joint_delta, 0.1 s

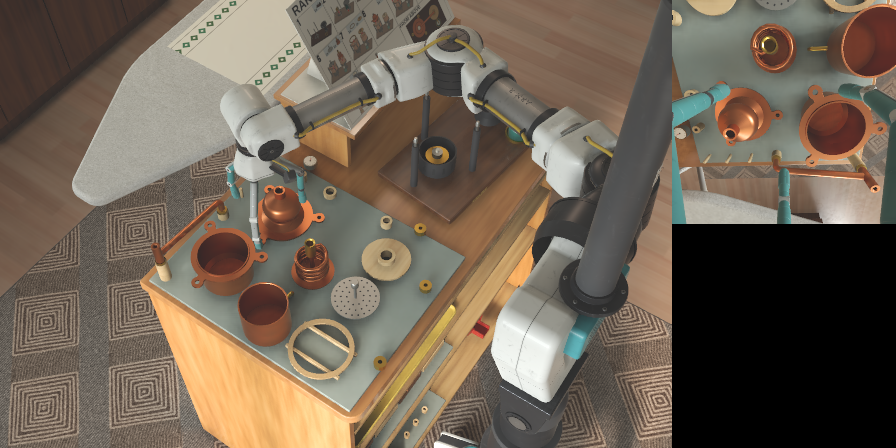R joints 86 25 -93 87 87 -85 4, 634 -69 172, -1 0 -100, 52 85 -1, 142, tips 0 -77 199, 67 39 199, -67 39 200. Torso joints 439. Base. Camera -146 678 1615, 37 -45 -81, -81 -58 -4

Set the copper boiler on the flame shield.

R489379503352493506428501t500500500i500500500m500500500 B500500500
